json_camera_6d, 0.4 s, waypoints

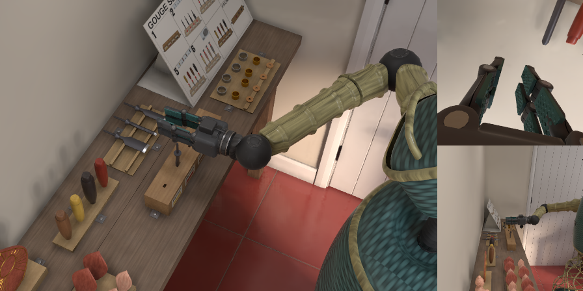R -125 -59 1620, -91 -33 27, -42 72 -54, 30. Base. Camera 1497, 3 -58 -81
{"arm": {"position": [-0.125, -0.059, 1.620], "rotation": [0.019, 0.607, 0.794, -0.423, 0.725, -0.544], "gripper": 0.030}, "base": [0.000, 0.000, 0.000]}

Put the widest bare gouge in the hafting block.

{"arm": {"position": [-0.181, -0.076, 1.657], "rotation": [0.414, 0.691, 0.593, -0.428, 0.723, -0.543], "gripper": 0.030}, "base": [0.000, 0.000, 0.000]}
